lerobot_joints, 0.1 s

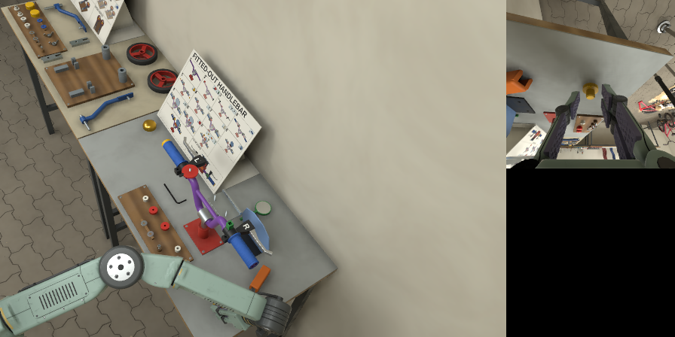R joints 1 105 114 57 79 110 28, 793 -165 44, -12 55 -83, -98 -20 0, 36. Torso joints 600. Base. Camera 454 -502 1263, 44 45 -78, 82 -56 14
{"j1.pos": 0.9, "j2.pos": 105.1, "j3.pos": 113.7, "j4.pos": 56.7, "j5.pos": 79.1, "j6.pos": 110.0, "j7.pos": 27.7, "grip.pos": 30, "t1.pos": 599.7, "forward.pos": 0.0, "left.pos": 0.0, "turn_left.pos": 0.0}

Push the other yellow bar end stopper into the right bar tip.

{"j1.pos": -0.3, "j2.pos": 104.6, "j3.pos": 113.9, "j4.pos": 58.2, "j5.pos": 79.3, "j6.pos": 109.0, "j7.pos": 27.0, "grip.pos": 30, "t1.pos": 599.7, "forward.pos": 0.2, "left.pos": -0.1, "turn_left.pos": 0.0}
